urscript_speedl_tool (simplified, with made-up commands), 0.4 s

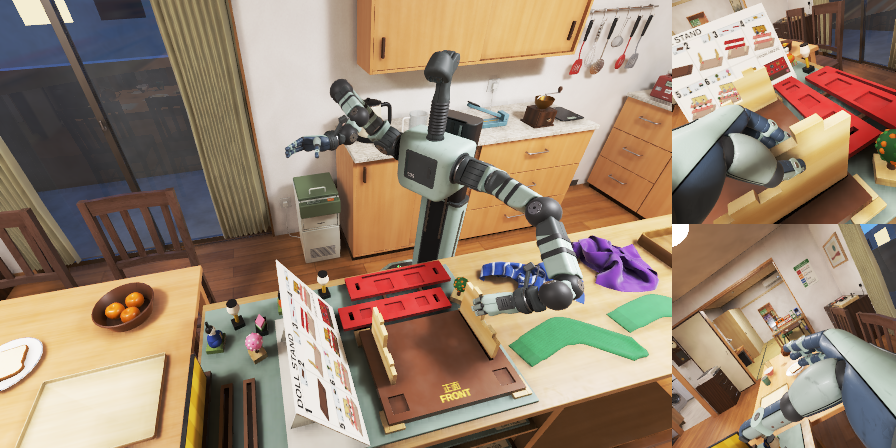R -122 483 981, -31 8 -95, -95 -8 31, 81, tips 13 -10 103, 18 89 104, 3 90 105, -11 90 102. L 383 792 621, -13 85 51, 99 5 16, 7, tips 12 -29 105, 17 -49 105, 3 -48 105, -10 -47 102. Base. Camera 942, -2 62 79, 100 3 0

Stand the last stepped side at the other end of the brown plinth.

right: speedl(in_tool([0.000, 0.001, 0.000, 0.00, 0.00, 0.00]), a=5)
right: rq_move(0)
right: set_thumb([0.000, 0.000, 0.000])
right: set_index([0.000, 0.000, 0.000])
right: set_middle([0.000, 0.000, 0.000])
right: set_ring([0.000, 0.000, 0.000])
left: speedl(in_tool([-0.008, -0.004, 0.016, -0.01, -0.01, -0.01]), a=5)
left: rq_move(255)
left: set_thumb([0.000, 0.000, 0.000])
left: set_index([0.000, 0.000, 0.000])
left: set_middle([0.000, 0.000, 0.000])
left: set_ring([0.000, 0.000, 0.000])
set_base([0.000, 0.000, 0.000])
